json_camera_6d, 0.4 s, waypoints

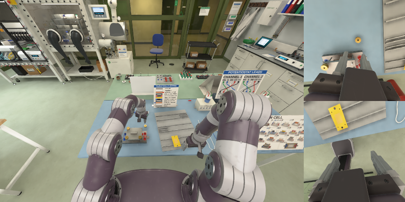R 258 308 661, 0 72 69, 100 -1 1, 94. L -82 175 888, 0 72 70, 96 20 -21, 38. Base. Camera 866, 0 -72 -69
{"right": {"position": [0.258, 0.308, 0.661], "rotation": [-0.011, -0.694, 0.720, 1.000, -0.007, 0.008], "gripper": 0.094}, "left": {"position": [-0.082, 0.175, 0.888], "rotation": [0.294, -0.666, 0.686, 0.956, 0.203, -0.213], "gripper": 0.038}, "base": [0.000, 0.000, 0.000]}

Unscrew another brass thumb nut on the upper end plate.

{"right": {"position": [0.258, 0.308, 0.661], "rotation": [-0.011, -0.695, 0.719, 1.000, -0.009, 0.007], "gripper": 0.094}, "left": {"position": [-0.127, 0.210, 0.850], "rotation": [0.903, -0.301, 0.307, 0.430, 0.627, -0.650], "gripper": 0.038}, "base": [0.000, 0.000, 0.000]}
